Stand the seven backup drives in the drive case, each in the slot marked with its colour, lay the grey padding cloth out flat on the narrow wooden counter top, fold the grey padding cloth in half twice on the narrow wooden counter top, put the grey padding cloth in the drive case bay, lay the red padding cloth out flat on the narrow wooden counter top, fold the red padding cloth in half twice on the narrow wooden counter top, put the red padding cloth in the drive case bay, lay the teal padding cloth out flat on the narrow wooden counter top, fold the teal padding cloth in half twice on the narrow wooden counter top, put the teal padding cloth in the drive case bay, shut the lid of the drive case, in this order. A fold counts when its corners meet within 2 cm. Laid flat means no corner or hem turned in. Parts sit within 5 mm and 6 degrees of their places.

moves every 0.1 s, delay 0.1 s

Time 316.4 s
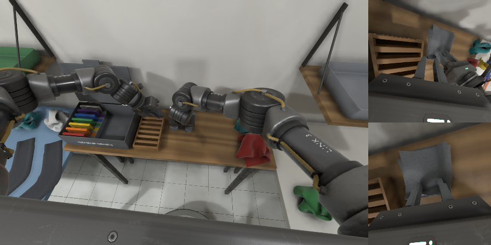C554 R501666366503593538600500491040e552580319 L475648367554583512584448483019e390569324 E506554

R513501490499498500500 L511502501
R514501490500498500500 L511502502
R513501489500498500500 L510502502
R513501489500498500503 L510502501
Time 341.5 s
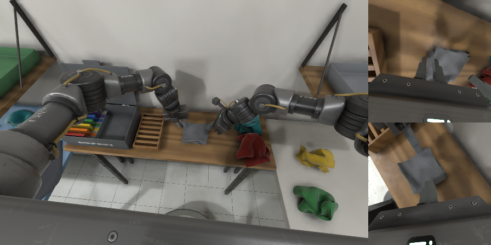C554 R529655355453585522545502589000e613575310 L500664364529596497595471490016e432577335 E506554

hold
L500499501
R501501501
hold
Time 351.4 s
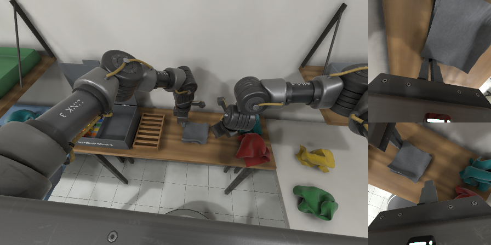C554 R537643344491592539585487552000e602562319 L501667368500600500490500400007e460565335 E506554

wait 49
L500503500
L500501499
L501497499
L502494498500500501490
L503492498e503491500
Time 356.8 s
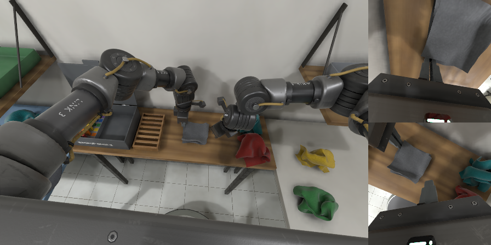C554 R537643344491592539585487552000e602562318 L501666367500600500490500400004e459565335 E506554

L504491498
L503492498
L502494499
hold
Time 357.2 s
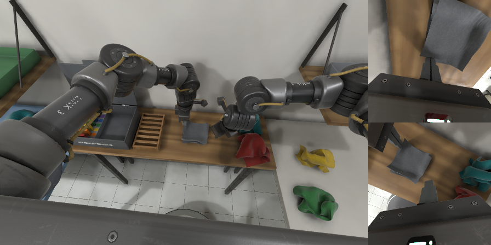C554 R537643344491592539585487552000e602562318 L502663367499600500490500400001e460562335 E506554

L500499500
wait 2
R501499499 L501499499500500499500
R502498498 L502497499500500498500
R504497496 L505494498499500496500
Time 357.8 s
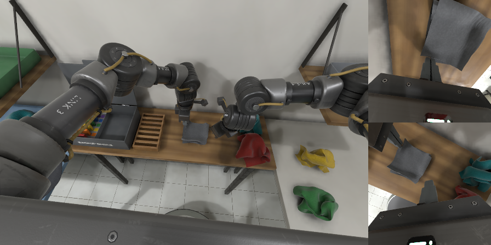C554 R537643344491592539585487552000e602562318 L502663366500600500490500400001e460561335 E506554

R505496495 L507492497499500495500
R506495494e506489500 L508491496499500494500
R507494493e506486500 L508490496500500494500
R507494493e504488499 L509490497500500494500
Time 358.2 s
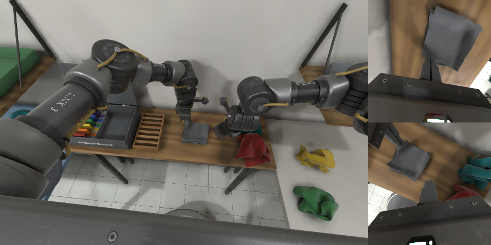C554 R539641342491592539585487552000e604560318 L505660365506600499490500400001e456559337 E506554

R506495493e506489500 L510490497499500495500
R506495494e505489500 L509492497499500497500
R506496494 L510493497
R506496494 L511493497500500499500
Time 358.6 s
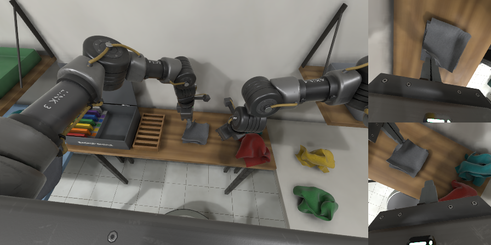C554 R542639340491592539585487552000e606555317 L509656364513599498490500400001e453558337 E506554

R505496494 L511493497
R505496494 L510494498
R504497495 L509494498
R503498496 L507495498
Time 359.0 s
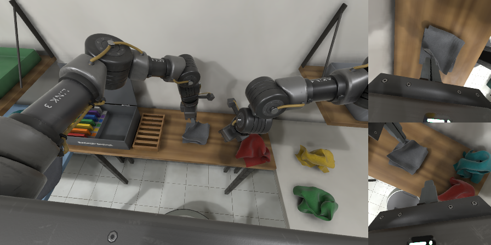C554 R544638337491592539585487552000e607553317 L513653363514599498490500400001e456556337 E506554

R502499497 L505497499
R501499498 L502498500
L501499500
hold
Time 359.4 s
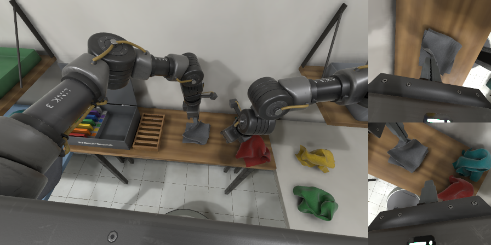C554 R545637336491592539585487552000e608553316 L515652363514599498490500400001e457556337 E506554

R500500500
hold
L499501499
L498502499
L497504498
L496506497
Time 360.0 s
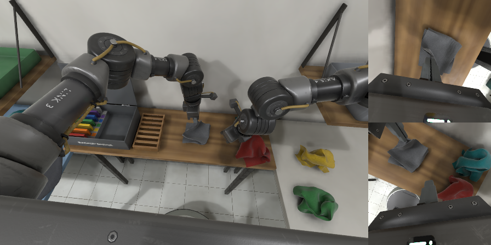C554 R545637336491592539585487552000e608553316 L515652363514599498490500400001e457556337 E506554

L495507497
L494508497
L494509497500500501500
L493509497500500502500
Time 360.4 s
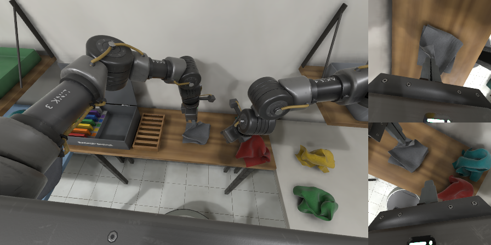C554 R545637336491592539585487552000e608553316 L513655362514599499490500400001e455557337 E506554

L493508499500500503500
L493508501500500505500
L494508502501500506500
L494508503501500506500
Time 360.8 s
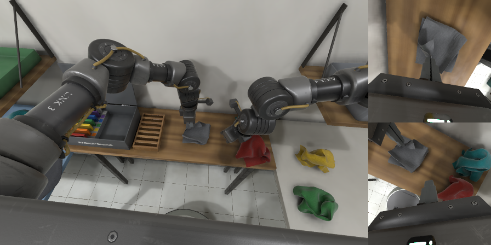C554 R545637336491592539585487552000e608553316 L510659361510600498490499400001e456559336 E506554

L494508503501500506500
L494507503500500505500
L495506504500500503500
L495505505
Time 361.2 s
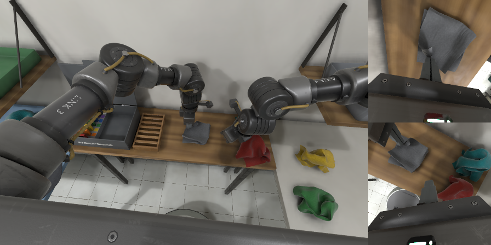C554 R545637336491592539585487552000e608553316 L508662362502600499490499400001e462561335 E506554

L496505505501500501500
L496504506
L497504506
L497504506
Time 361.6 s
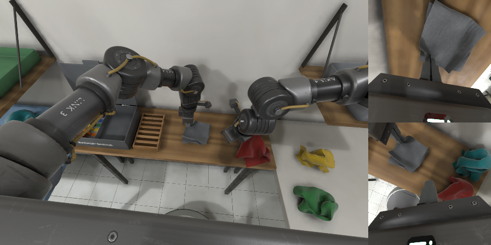C554 R545637336491592539585487552000e608553316 L506664365500600500490500400001e463563334 E506554

L497504504
L498502503
L499501502
L499501501
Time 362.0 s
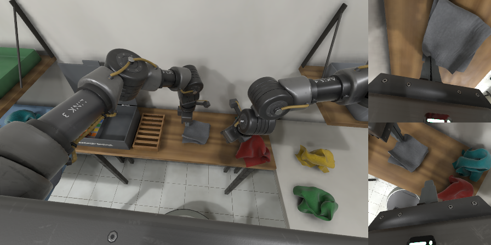C554 R545637336491592539585487552000e608553316 L505665367500600500490500400001e463564334 E506554

hold
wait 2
R496502500501498499510 L500501500499500499500
R492504501502496497508e486498507 L500501500499500498500
R487507502504493495500e475496510 L499501500500500496500
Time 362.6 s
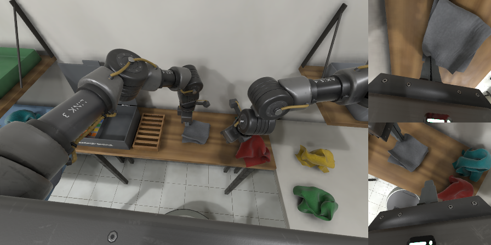C554 R545637336491592539584486552001e608553317 L505665367500600500490500400001e463564334 E506554

R482508503507491493500e466496515 L499500501500500494500
R478510503508489491503e458501516 L499500501499500493500
R477510503508488490506e452500514 L500500500499500493500
R477511503508488490500e451502512 L500500500499500493500
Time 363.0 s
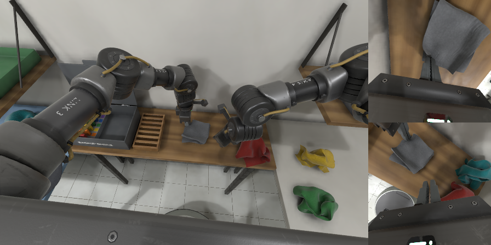C554 R538641337494589546576474560006e595552322 L505665367507600499490500400001e457564336 E506554

R477511503509488491500e450501509 L501500500499500493500
R477511502509488491500e450504506 L500500500499500493500
R477510503509488491505e450502504 L500500500499500492500
R477511502508488491500e452505500 L500500500499500492500
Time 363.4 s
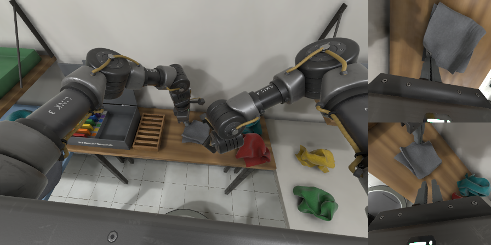C554 R529645338497583555560457568012e575553326 L505665367517599498490500401001e450565337 E506554

R476510503508488490503e455510498 L500499500500500493500
R476511502508487490500e460515496 L500499500500500493500
R477511502509487491500e462516494 L500499500499500493500e484501500
R477511502509488491500 L500499500499500493500
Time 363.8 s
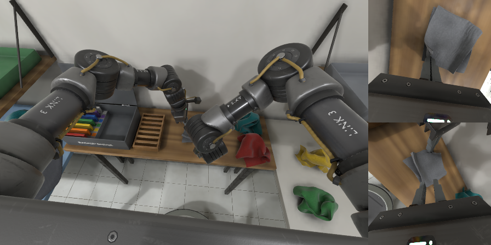C554 R519650339497577564540442571020e557557325 L505665367527596497490500400001e443566337 E506554

R477509503508489492500 L501498500499500493500
R479510505506492494500 L500500500499500494500
R483510507504494496503e492515495 L500500500500500496500
R486510509502497497500e503518498
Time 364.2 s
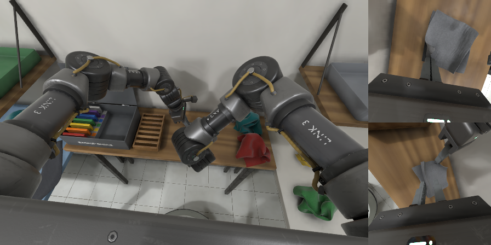C554 R510654341495570571523431569020e545562323 L505664367536593496490500400001e438567337 E506554

R489510511e511518499
R490509511e513517499
R491508510e512515499
R493507507e509512499
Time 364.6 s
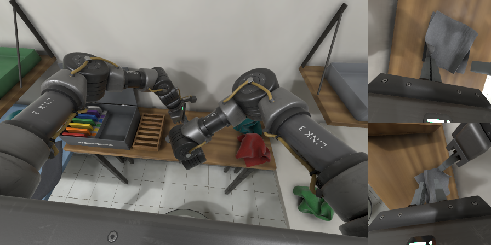C554 R505658345495569573519429568023e547570322 L505664367537593496490500401001e436568337 E506554

R495504505e506508499
R497502502e505504500
hold
hold
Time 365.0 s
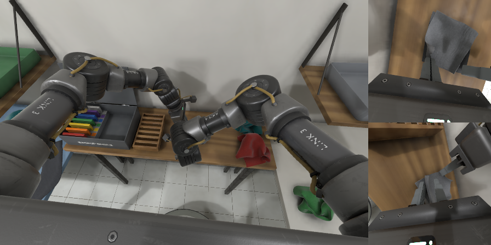C554 R503660347495569572519429568023e550573321 L505664367537593496490500401001e436567337 E506555

hold
hold
R501500500498500503500 L500500500499500497500
R502499500495499506497e523495504 L500500500499500494500
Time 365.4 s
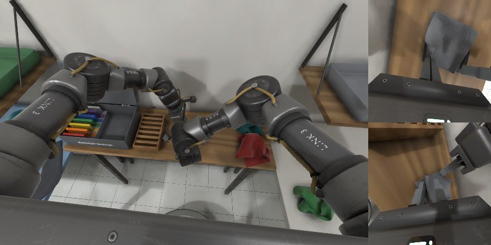C554 R503660347494569572520430569023e551573322 L505665367538592496490500401001e436568337 E506554

R503499500492499510500 L500500500499500490500
R503498500490498513500 L501499500499500487500
R502498500488498513500 L500499500499500487500
R501499500486497512500 L500499500499500489500
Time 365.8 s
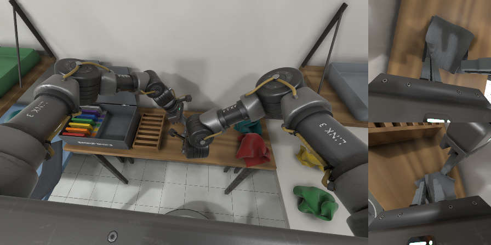C554 R504660347484575564528441576020e562569323 L505664367550586495490500401001e429571336 E506554

R501500501485496511500e532485501 L500499500
R501502502484495510500
R501503503484495508500 L500500500500500499500
R500503503484495507500 L500500500
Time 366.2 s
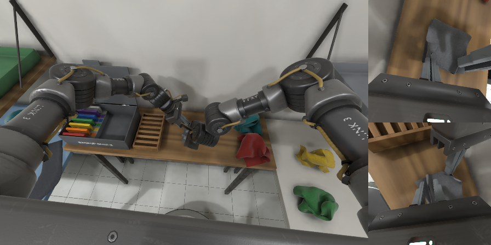C554 R504660348470584546530462587020e575564324 L505664367557582494490500401001e425574335 E506554

R499503503487496506500
R499504502490497505500
R499505502
R498505502
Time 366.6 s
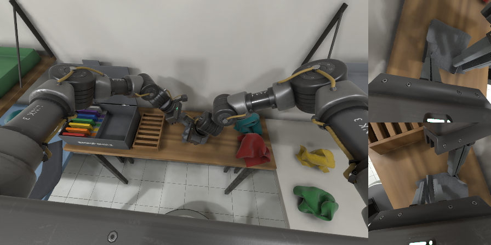C554 R504662349462587530528480594020e581564324 L505664367557582494490500401001e425574335 E506554

R497506501
R497506501
R497505502
R498504502
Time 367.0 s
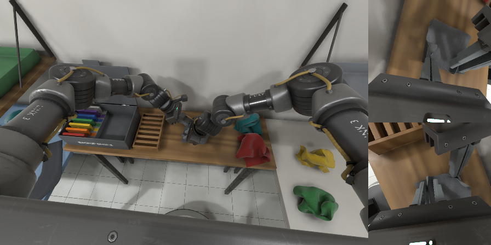C554 R503664350462587530528480594020e581566323 L505664367557582494490500401001e425574335 E506554

hold
hold
hold
R500500500500500500490
R500500500500500500490
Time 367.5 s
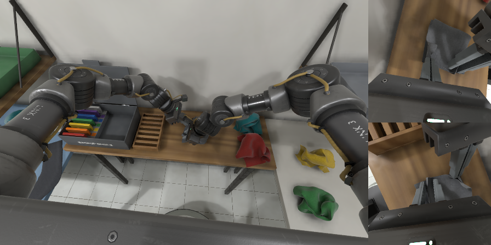C554 R503665350462587530528480594020e580567323 L505664367557582494490500401001e425574335 E506554

R500500500500500500490
R500500500500500500494
hold
hold
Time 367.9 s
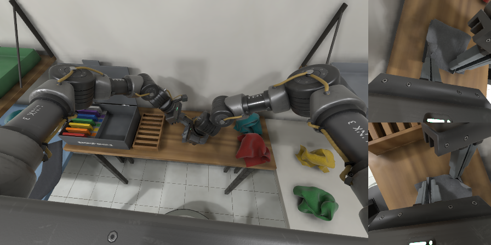C554 R503665351462587530528480594003e580567323 L505664367557582494490500401001e425574335 E506554

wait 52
R501498499 L500498499
R502496498e501494501 L501496500
R502493497 L502494500
R502491496 L503493500
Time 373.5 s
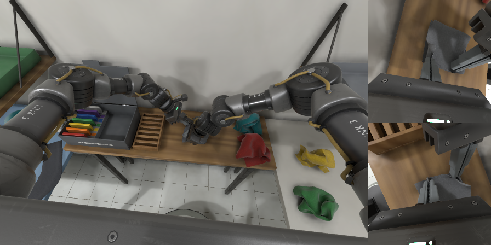C554 R503664350462587530528480594003e580566323 L505663367557582494490500401001e425573335 E506554

R503490497 L503492500
R503490497 L503491501
R502492496502501499500 L502493501500500502500
R502494495505501497500 L502495501500500503500
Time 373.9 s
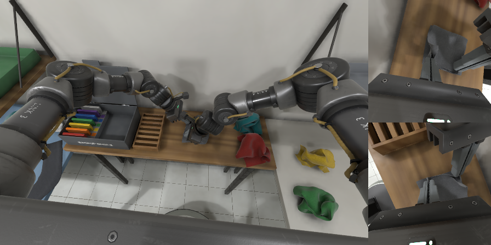C554 R504660349462587530528480594003e582563324 L506660367557582494490500401001e425572335 E506554

R501497494509502494500 L501498500500500506500
R501499493512503492500 L500499500500500508500
R500500493514504492500e475501503 L500500501501500509500
R501501493515504492500 L499500502501500509500
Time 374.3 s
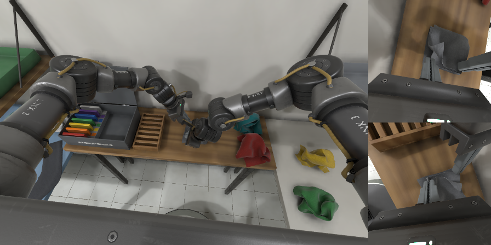C554 R505659346470585543529465589003e578562324 L507659368550587494490499401001e428569336 E506554

R501501493515504491500 L500501501501500509500
R500500494514504492500 L499501501501500508500
R499501496510503494500 L499503500501500506500
R498504497506501496500 L497505500
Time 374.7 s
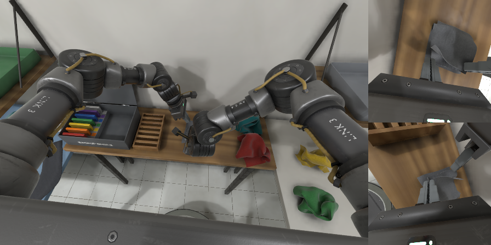C554 R505659344482577561528444578003e564566324 L506660368539592496490500401001e436565338 E506554

R498506500503501498495 L497507500500500502500
R498508500e499511498 L497507500
R498508500e503513497 L498507500
R498508500e504513497 L497507500
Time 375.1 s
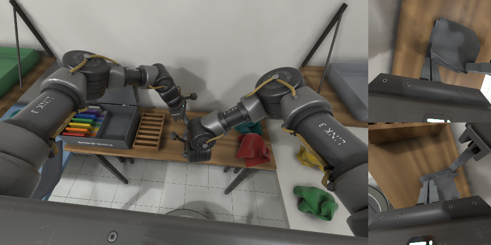C554 R504662343484576564528442576002e562569324 L506662368537593496490500401001e437566337 E506554

R498506500 L498506500
R499504500 L498504500
R499502500 L499502500
hold
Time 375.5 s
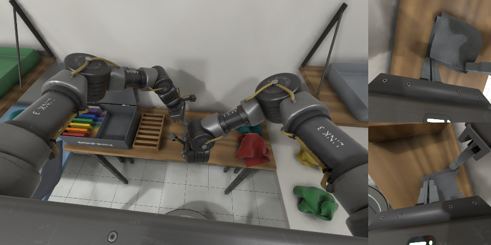C554 R503664344484576563528442576002e563573323 L505664368537593496490500401001e437568337 E506554

hold
L500500500
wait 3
R499501499 L500501500
R498501499
R497501499 L499501500
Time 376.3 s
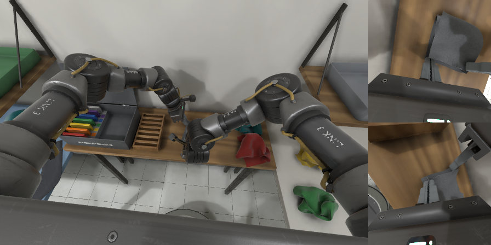C554 R503664344484576563528442576002e563573323 L504665368537593496490500401001e437568337 E506554

R498501500 L499501500
hold
hold
hold
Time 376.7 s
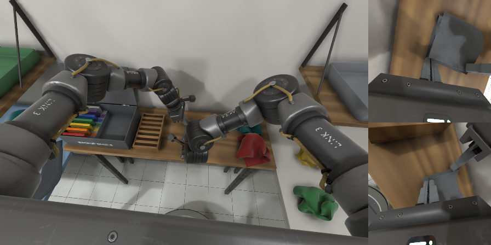C554 R502665343484576563528442576002e562574323 L504665369537593496490500401001e436568337 E506554

R500500500500500500511 L500501500500500500512
hold
hold
hold
hold
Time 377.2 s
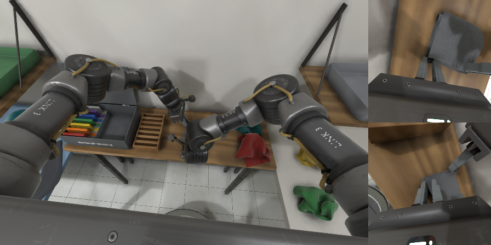C554 R502665343484576564528442576013e562574323 L504665368537593496490500401013e436569337 E506554

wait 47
R500499498 L498499500
R499498495 L496498500e497495501
R499497493 L494497500
R499496491 L492497500
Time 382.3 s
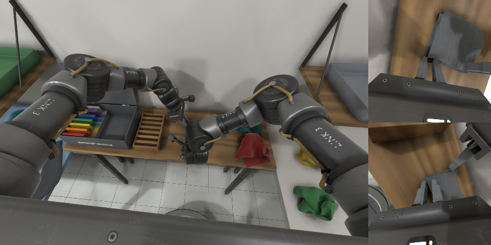C554 R502664342484576563528442576013e562574322 L503665368537593496490500401013e435567337 E506554

R501495490 L491497501
R503493490 L491496500
R507488492 L491494499
R510484494 L491492499
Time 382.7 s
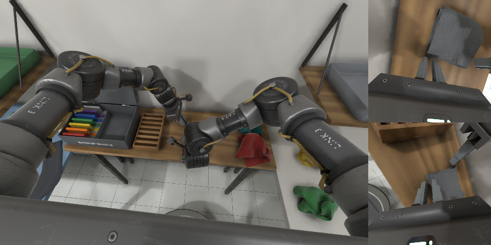C554 R503662339484576563528442576013e562575322 L500664369537593496490500401013e433566337 E506554

R513481495e506490503 L492492498
R515481496499501500500e507487504 L492492497499499500500
R519482498498503502500e514486503 L493493497499497500500
R524484499496505503500 L493494498498495499503
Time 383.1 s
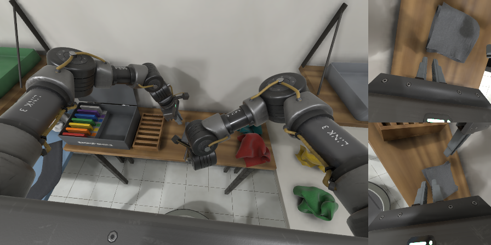C554 R507655336484576563528442577013e565572323 L497660368537593496490500400013e428564337 E506554

R527486500494507504500 L495496498497494499500
R530487501492509505500 L495496498496492499500
R530488502492510506500 L495496498496491499500
R531488502492509506500 L495496497496492499500
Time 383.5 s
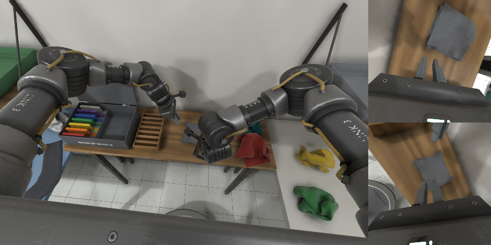C554 R518649336485580558539450578013e577566324 L494658367539592496499496400016e424563337 E506554

R530487502492509506500 L495496497496492499500
R530487502492509506500e542483491 L495497497496492499500
R531487501492510506500 L495497497496491499500
R530487502492509505500 L495497498496491499500
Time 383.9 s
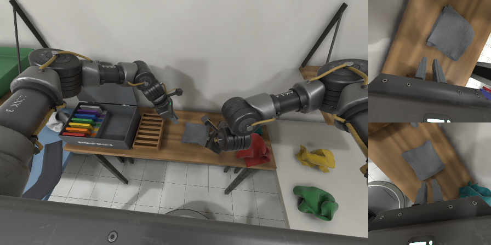C554 R531644337486585551553463576013e594561321 L492657366540591496511490401016e420564336 E506554

R524490501493507505500 L496497498497493499500
R518493501495505503500 L498498498498495499500
R510496500497503502500
hold
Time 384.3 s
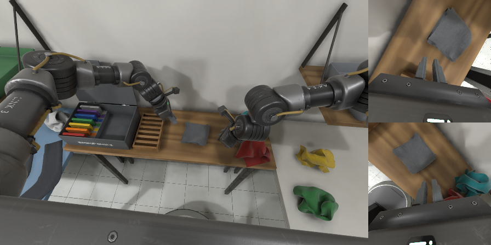C554 R541640337485588544563474573013e608556316 L491656365542591496521486403016e416565335 E506554

L499500500
hold
hold
L501500499499497501503
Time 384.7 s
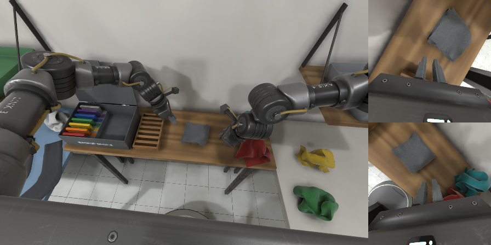C554 R542639337485589544564475573013e610556315 L490656365542591496522486403016e416565335 E506554

L503500498498493502504
L505501497497489504500
L506502496497486505500e509499502
L507502495496484505500
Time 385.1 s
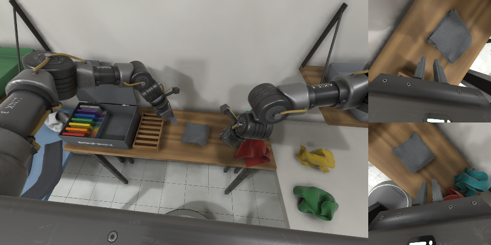C554 R542639337485589544564475573013e610556316 L491656365540592497530484406020e417565335 E506554

L507501495496484505503
L506501495496485505500
L506501496497485505500
L506502495497484506500
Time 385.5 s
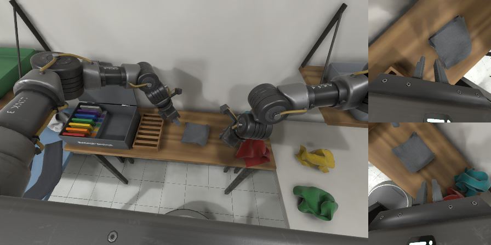C554 R542640338485589544564475573013e609556316 L494657363533594500551482416023e421566336 E506554

L507502495496484506500
L507502495496484505500
L506502495496484505504
L506502494496485505500
